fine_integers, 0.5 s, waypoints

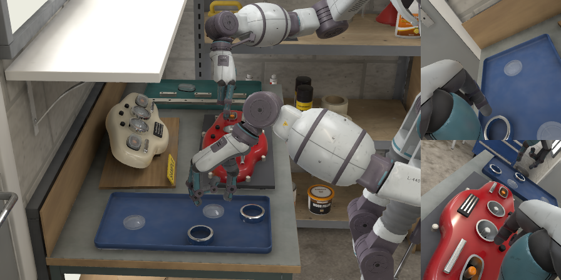R 513 -169 91, 0 0 -100, 0 100 0, 64, tips 23 2 153, 21 119 154, 9 54 92. L 527 365 104, -1 1 -100, -94 -34 0, 33, tips 21 -21 153, 22 -94 155, 8 -54 93. Base. Camera 451 1592 925, 6 -88 -48, -100 -6 -1
51297,-16851,9105,35,-31416,-20,6411,2294,215,15288,2104,11896,15377,884,5436,9236,52696,36471,10370,-25683,18043,186,3265,2130,-2138,15295,2184,-9442,15450,847,-5442,9275,0,0,0

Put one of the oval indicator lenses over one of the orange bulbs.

51278,-16853,9057,30,-31414,112,8381,2136,-1165,15229,2127,12633,15365,884,5495,9215,52674,36470,10314,-25530,18254,189,3259,2130,-2221,15289,2177,-9386,15443,871,-5456,9188,1,-21,0
